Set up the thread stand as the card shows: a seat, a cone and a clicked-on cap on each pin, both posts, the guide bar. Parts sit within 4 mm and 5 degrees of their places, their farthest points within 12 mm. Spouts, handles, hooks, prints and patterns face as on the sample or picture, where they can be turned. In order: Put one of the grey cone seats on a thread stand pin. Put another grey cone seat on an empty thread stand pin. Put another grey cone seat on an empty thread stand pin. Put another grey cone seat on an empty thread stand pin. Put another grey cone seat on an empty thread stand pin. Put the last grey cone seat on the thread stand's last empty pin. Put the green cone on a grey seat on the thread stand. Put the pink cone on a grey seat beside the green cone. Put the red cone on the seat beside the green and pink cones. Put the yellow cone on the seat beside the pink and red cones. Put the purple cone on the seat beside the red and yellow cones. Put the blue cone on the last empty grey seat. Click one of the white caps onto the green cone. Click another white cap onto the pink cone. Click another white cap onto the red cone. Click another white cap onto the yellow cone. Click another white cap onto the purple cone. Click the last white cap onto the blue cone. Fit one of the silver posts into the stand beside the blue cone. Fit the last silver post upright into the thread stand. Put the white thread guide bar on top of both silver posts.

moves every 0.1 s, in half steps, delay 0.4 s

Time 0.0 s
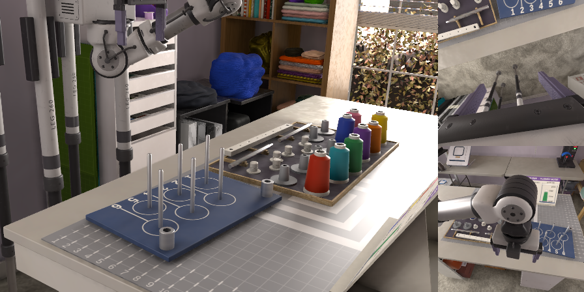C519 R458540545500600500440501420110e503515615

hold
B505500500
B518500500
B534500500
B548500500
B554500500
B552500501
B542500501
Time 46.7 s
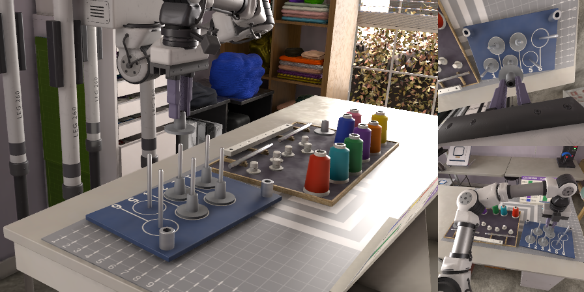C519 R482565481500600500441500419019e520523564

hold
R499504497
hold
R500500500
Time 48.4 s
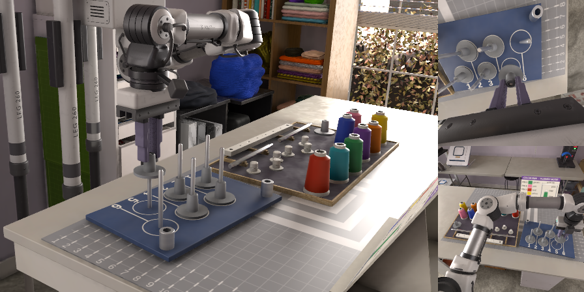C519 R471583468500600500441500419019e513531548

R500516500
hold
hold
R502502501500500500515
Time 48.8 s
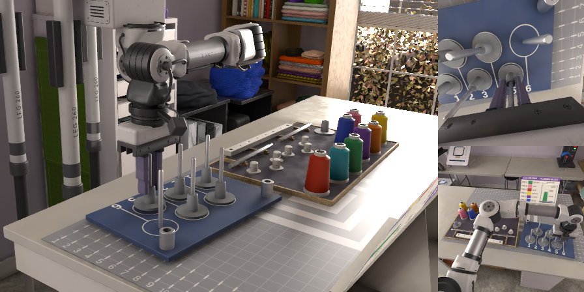C519 R471597468500600500441500419019e515538547

hold
hold
hold
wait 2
R498492499
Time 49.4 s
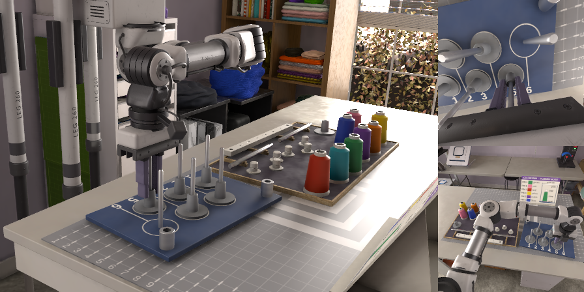C519 R471598468500600500441500419019e516539547

R498478499
R500454500
R500426500
R504406505
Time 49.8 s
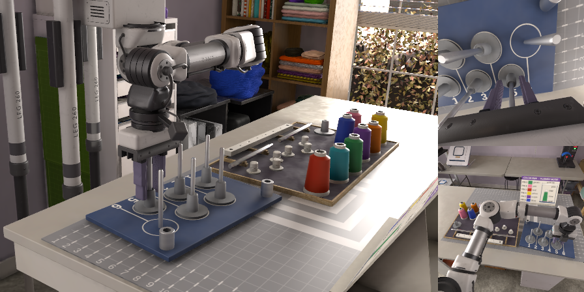C519 R471599468500600500441500419034e516539547

R507398511
R523408532500498500500
R543428554500496500500
R560456576502496501503
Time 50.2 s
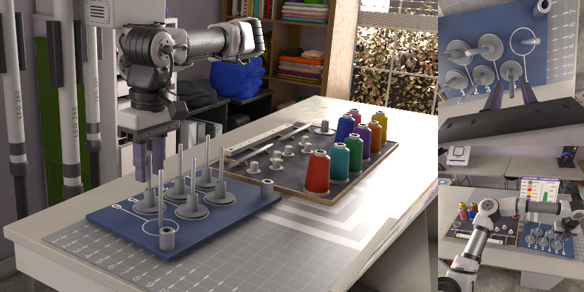C519 R471587468500600500441500419034e515535548

R569480588502496501500e548484592
R574498593500494500500
R574508593500494500500
R574514593502494501500
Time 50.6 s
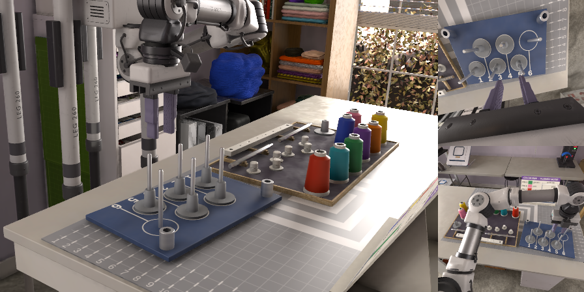C519 R478570476500600499443500418034e516527555

R574518593503496499500
R574520593503496499500
R574518593500494500500
R574518593500494500500
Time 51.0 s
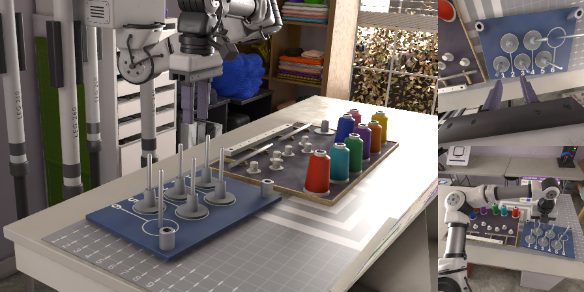C519 R493570495500600499445499416037e526525575

R574518593502494501500
R572518592503494499500
R573518590e495520601
R573518590500496500500e488520601
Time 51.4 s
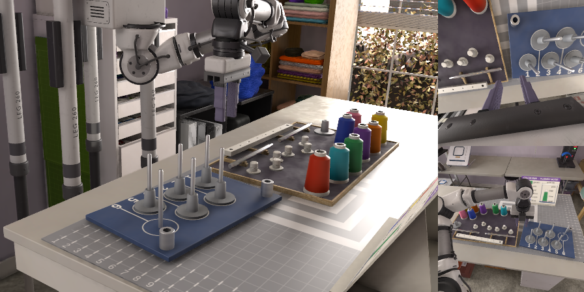C519 R508573514500600499449499414037e533529597

R574518593500494500500
R574518593500494500500
R572518592503494499500e471508587
R572518592503494499500e462490582
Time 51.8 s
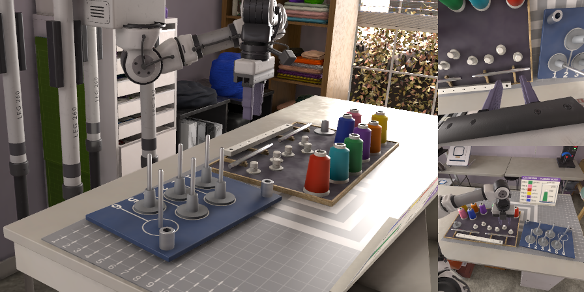C519 R523577532500600500451500413037e534534618

R574516593e461496577
R574516593500496500500e465514570
R574518593500494500500
R572518592501494498500
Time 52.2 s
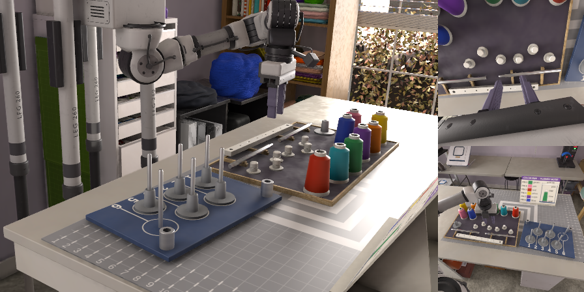C519 R538581551500600500455500411037e530539638

R572518592501494498500
R574518593500494500500
R574520593500494500500
R569520588
